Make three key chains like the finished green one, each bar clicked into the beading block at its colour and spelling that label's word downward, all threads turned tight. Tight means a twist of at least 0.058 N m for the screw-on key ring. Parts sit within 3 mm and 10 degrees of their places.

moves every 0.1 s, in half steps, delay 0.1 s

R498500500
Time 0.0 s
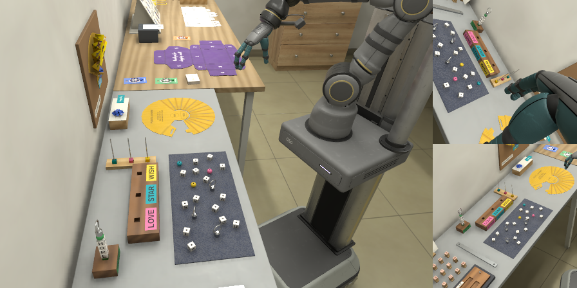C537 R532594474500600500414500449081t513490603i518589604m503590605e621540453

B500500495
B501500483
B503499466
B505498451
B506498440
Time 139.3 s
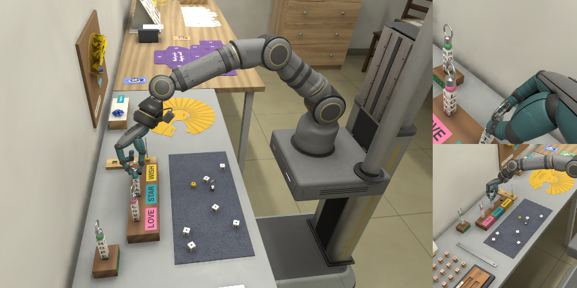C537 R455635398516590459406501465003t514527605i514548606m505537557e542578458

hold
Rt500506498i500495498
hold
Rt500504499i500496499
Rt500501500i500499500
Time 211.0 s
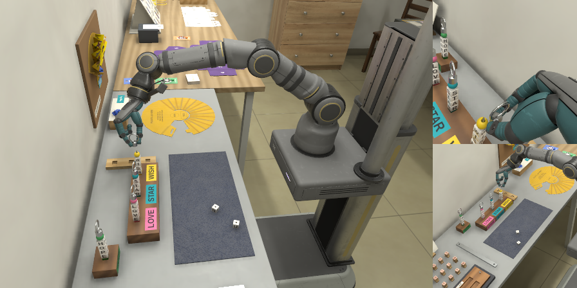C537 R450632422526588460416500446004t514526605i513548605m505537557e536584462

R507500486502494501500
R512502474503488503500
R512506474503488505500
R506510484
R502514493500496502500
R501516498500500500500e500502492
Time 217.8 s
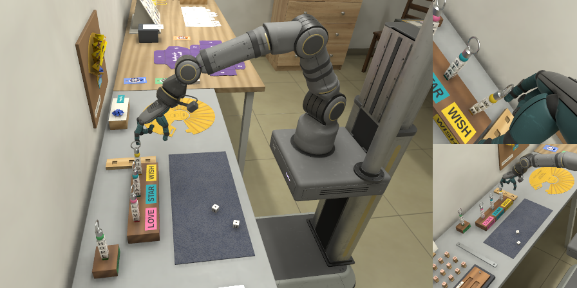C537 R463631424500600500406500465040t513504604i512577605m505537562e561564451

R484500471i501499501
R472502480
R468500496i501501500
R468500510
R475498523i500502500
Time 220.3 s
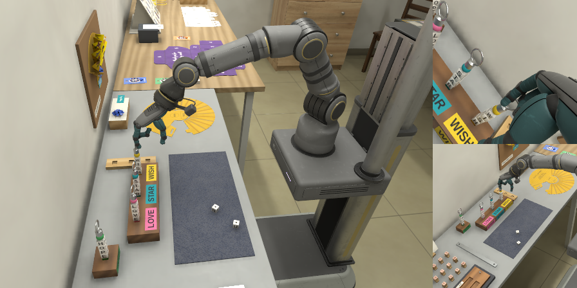C537 R461630419500600500406500465035t513505604i513568606m505537562e559566448

Ri500517498
Ri500516498
Ri500516498
Ri500515497
Ri499515497
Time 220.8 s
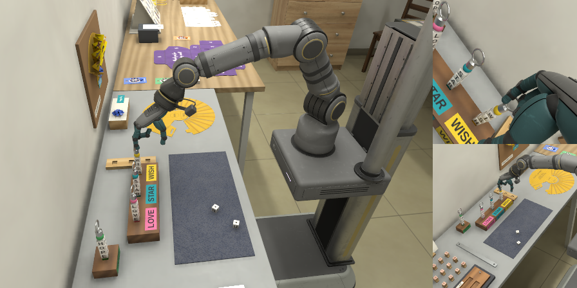C537 R462631419500600500406500465038t513504604i514573606m505537562e559566448

R498502500i499515497
R506500500i499516497
R513496501
R516488500
R520470499
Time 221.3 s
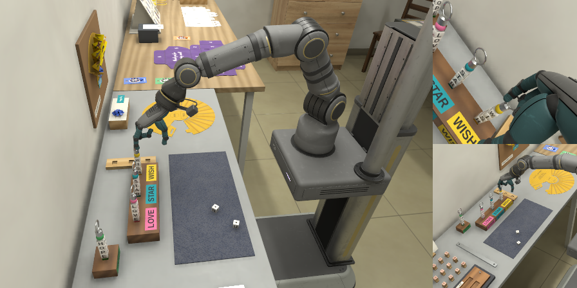C537 R463631419500600500406500465041t513504604i513578605m505537562e560565448

R522448497i499507498
R543436491i499503499
R572432482i500492502
R597436476i501488502
R609440473
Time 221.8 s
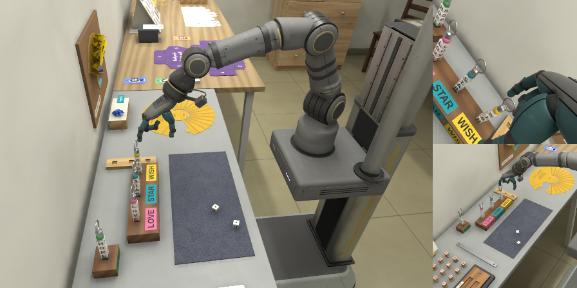C537 R469622418500600500406500465044t513504604i512586603m505537562e567561451

R599452475i500494501
R580462480
R552476487
hold
R512494499
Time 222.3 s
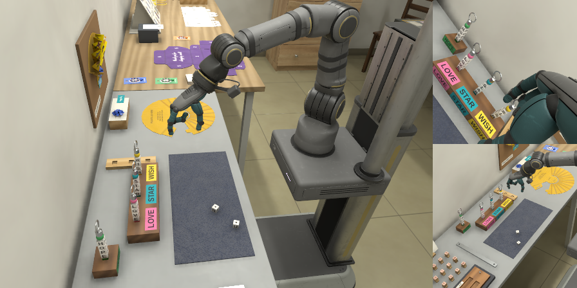C537 R487613413500600500406500465039t513504604i512575605m505537562e580556459

hold
hold
hold
hold
hold
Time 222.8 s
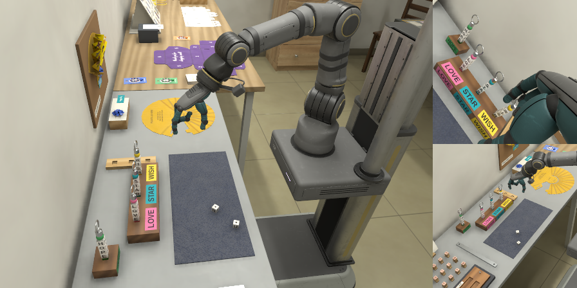C537 R489612413500600500406500465039t513505604i512575606m505537562e581556460

hold
hold
hold
hold
hold
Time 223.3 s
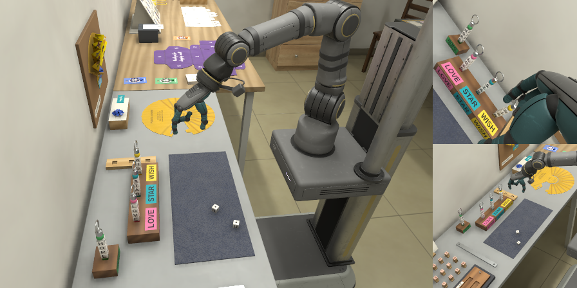C537 R489612413500600500406500465039t513505604i512575606m505537562e581556460

done
